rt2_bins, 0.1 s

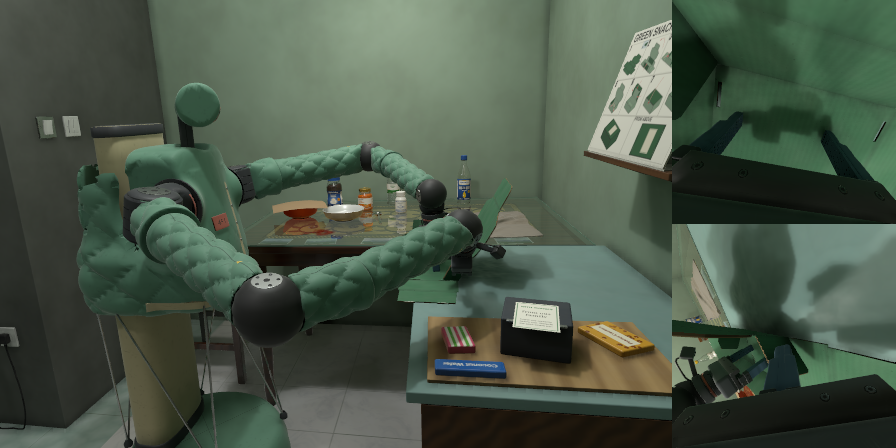R 820 -50 59, 3 73 -68, -3 -68 -73, 0. L 758 137 15, 7 0 -100, -3 -100 0, 109. Base. Camera 753 -1243 463, -21 95 -23, 98 20 -6

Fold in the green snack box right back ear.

0 127 142 128 130 127 127 255 128 128 128 128 128 128 0 128 128 128
